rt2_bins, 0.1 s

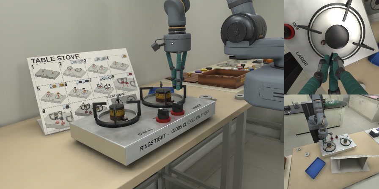R 445 65 126, 0 0 -100, 97 25 0, 11. Camera -94 811 356, 68 -69 -27, -72 -69 -5

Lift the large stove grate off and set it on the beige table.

0 128 128 134 128 128 128 255
